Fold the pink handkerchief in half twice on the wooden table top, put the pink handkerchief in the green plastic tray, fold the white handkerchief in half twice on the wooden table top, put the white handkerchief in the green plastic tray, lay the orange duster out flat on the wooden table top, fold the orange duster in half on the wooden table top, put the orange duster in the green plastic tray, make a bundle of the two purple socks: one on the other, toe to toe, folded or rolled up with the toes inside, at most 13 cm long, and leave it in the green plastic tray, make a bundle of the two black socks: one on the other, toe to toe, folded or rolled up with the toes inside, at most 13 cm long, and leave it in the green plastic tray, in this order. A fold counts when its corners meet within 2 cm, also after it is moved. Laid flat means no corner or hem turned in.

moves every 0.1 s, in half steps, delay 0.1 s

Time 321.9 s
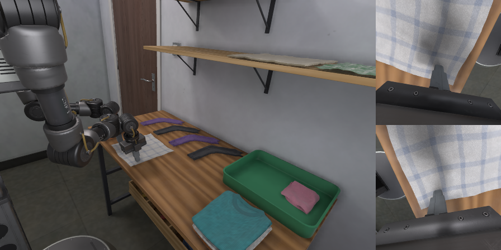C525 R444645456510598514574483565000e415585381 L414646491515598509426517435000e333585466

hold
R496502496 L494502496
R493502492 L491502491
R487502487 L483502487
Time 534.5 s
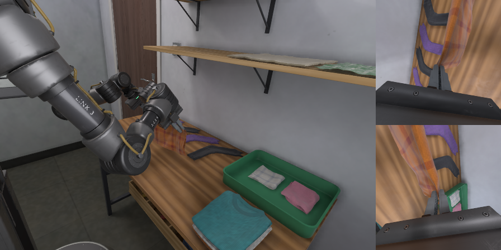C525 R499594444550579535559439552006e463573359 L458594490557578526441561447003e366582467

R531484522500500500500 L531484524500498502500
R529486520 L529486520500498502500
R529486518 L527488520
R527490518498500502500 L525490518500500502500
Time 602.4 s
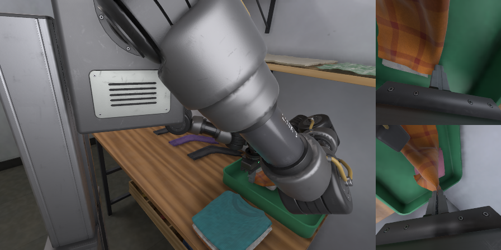C525 R614610392549586510570453554002e559559320 L578645424513599503426512434000e495574426

R492500501502496504500 L482502499
R492502501502496504500 L484500499498500504500
R494500502502496502500 L486502499
R494500502 L490502499
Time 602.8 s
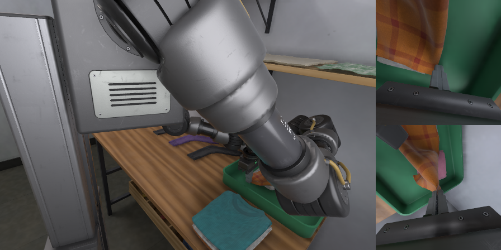C525 R612610393547587513570454555002e558560319 L574645424511599502425510434000e492576426

R496500502502498502500 L490502499500500502500
R496502502e504496500 L492502501
hold
L498502500
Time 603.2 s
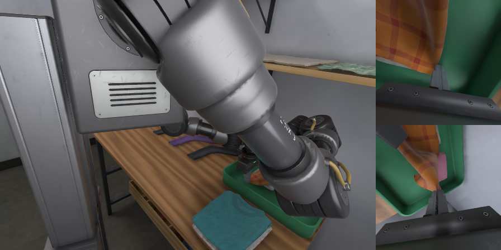C525 R612610393546588514570454555002e558560319 L573645424510599502425509434000e491576426

hold
R500498500
hold
hold
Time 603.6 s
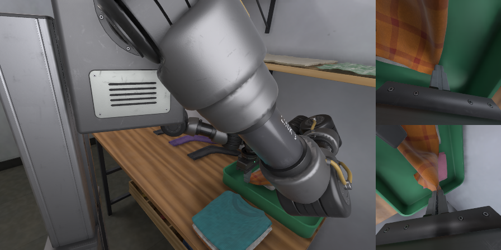C525 R612610393546588514570455555002e558560319 L573645424510599502425509434000e491576426

hold
hold
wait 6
L500494500498500502510
L500486500498502504508
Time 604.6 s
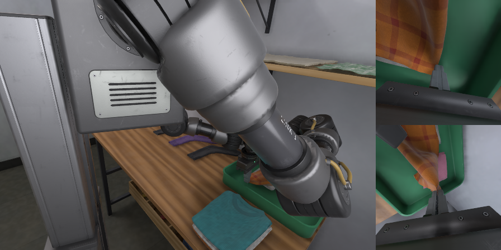C525 R612610393546588514570455555002e558560319 L573645424510599502425509434000e491576426

L502478500498502504500
L502474502500504504534
L508476505498508506500
L514482507497510508500
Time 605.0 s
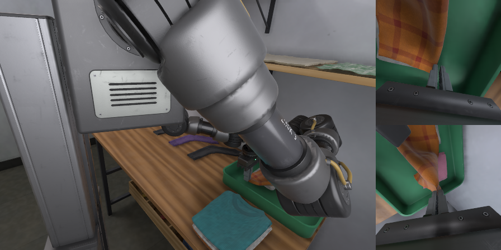C525 R612610393546588514570455555002e558560319 L573642424507600501424506435007e492576426

L512496505
L504512502500502504500
L498520500
L498522500
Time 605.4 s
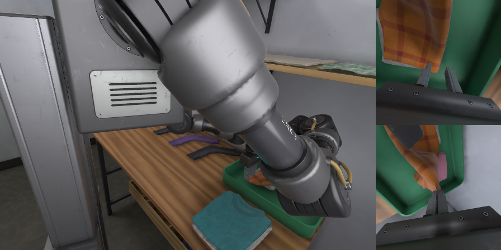C525 R612610393546588514570455555002e558560319 L575640425504600500421503439034e496574426

L498516500502500500500
hold
hold
hold
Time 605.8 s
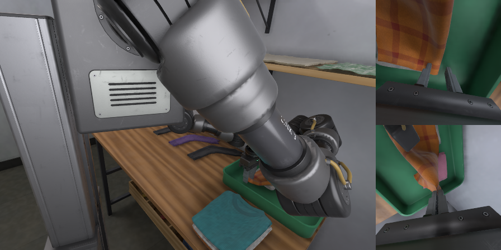C525 R612610393546588514570455555002e558560319 L574644425503600500421503439034e496573426

L500502500
L500506500
L500510500
L500510500
